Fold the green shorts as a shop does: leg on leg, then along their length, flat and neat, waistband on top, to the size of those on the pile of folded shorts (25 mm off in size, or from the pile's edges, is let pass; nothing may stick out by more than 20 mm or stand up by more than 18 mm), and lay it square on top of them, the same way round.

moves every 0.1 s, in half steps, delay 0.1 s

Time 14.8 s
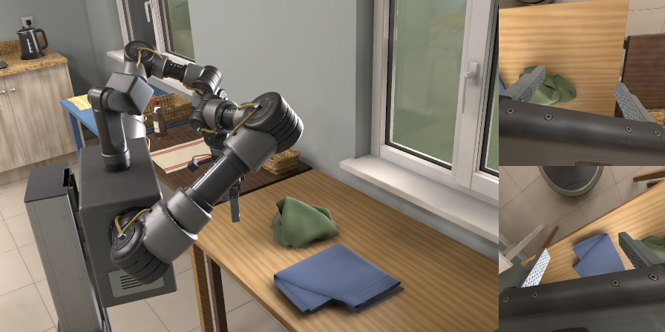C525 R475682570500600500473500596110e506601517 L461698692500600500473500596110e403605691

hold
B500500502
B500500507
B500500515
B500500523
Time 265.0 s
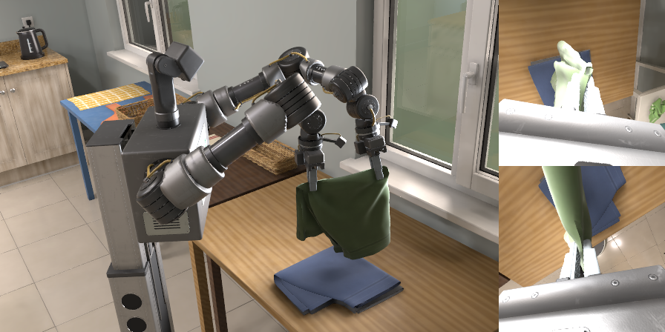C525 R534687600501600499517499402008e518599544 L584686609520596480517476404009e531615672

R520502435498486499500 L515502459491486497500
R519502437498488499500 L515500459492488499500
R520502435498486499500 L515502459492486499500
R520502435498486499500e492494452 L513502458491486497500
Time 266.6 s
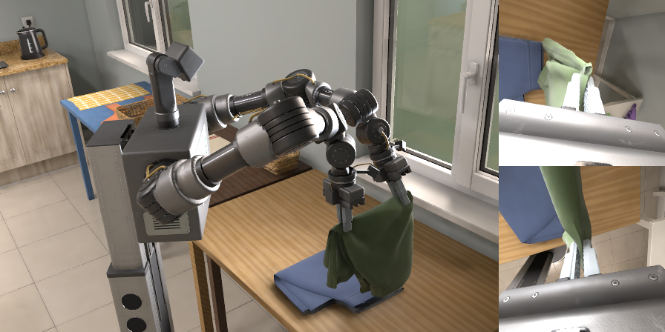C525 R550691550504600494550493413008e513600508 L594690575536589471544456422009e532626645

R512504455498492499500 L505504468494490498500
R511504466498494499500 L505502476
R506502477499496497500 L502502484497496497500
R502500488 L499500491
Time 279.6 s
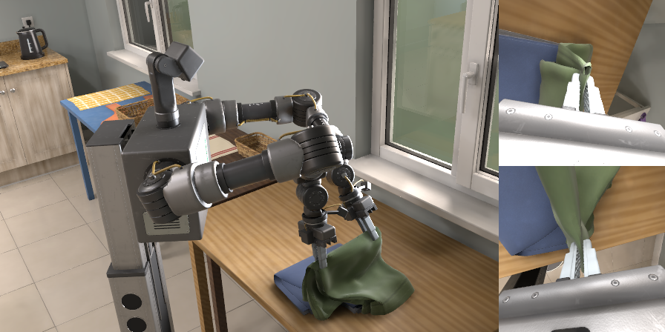C525 R534733570509599486555484418008e531627533 L577732598541585466547449428009e537653680

R473534539 L475534540498500499500
R475532540498500499500 L475532538
R476530536 L475530538498500499500
R479524528 L480524531
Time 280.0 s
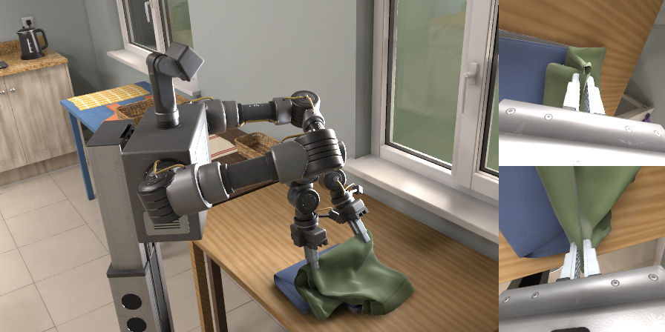C525 R529739577509599485554483418008e532633543 L572739605542584465547448429009e535657688

R484518520 L485516522
R491510512 L491508512
hold
hold
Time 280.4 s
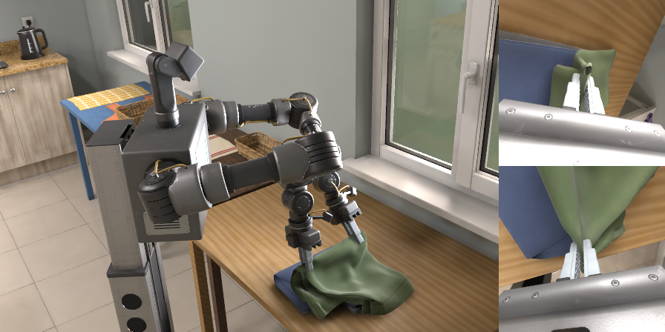C525 R526743581509598485554483418008e532635546 L569742609542584465546447429009e534659691

hold
R496502505 L498504506
R491508512 L493508512498500499500
R485516522 L486516520
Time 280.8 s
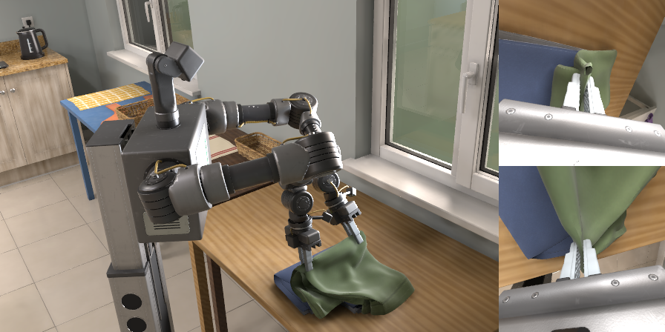C525 R526743581509599485554483418008e532635546 L569742610542584465547447429009e534659691

R481520529 L484518526497500497500
R478522532 L481520527497500497500
R475522533 L481520529496500499500
R477520534 L481520529496500499500
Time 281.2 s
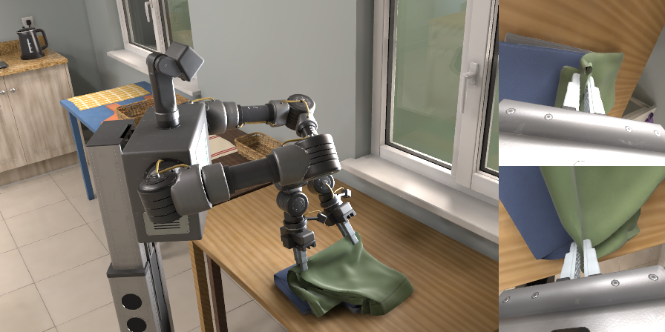C525 R522747588509598485554483418008e532640554 L565746615543583463546445430009e532663699

R477520534 L481520529496500499500
R477520534498500499500e496540535 L480522531496500499500e482516536
R477520534e494540534 L480520531497500497500
R475520533498500499500e493534536 L481520529497500497500
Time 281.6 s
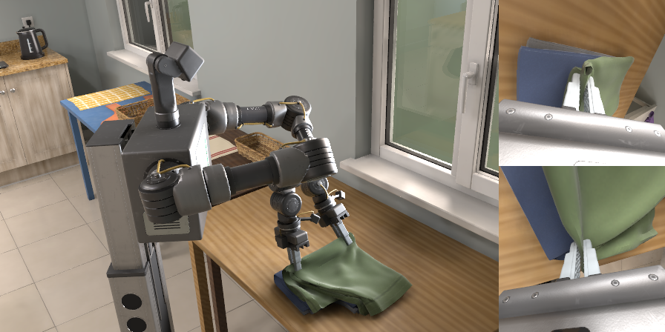C525 R518751594509598485554482418008e531644560 L562750621543582462545444431009e529666704

R476518532 L481518529496500499500
R479514528499500497500 L485516524496500499500
R484512522 L487512519
R491506512 L494506511
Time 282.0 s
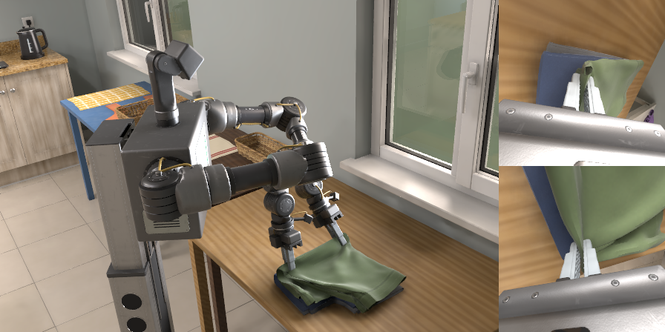C525 R514754600510598484554481418008e529650567 L559753626544580460544442432009e525669711

hold
L500500500
hold
hold
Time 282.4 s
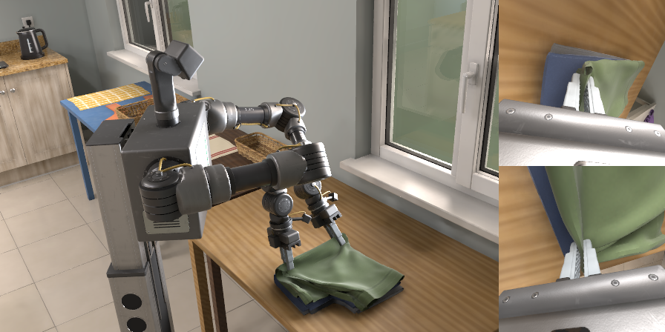C525 R513755600511598484554480418008e528651569 L558754626545580460544442432009e524669712

hold
hold
R497502503 L499502502498498499500
R495504507 L499502504497498497500
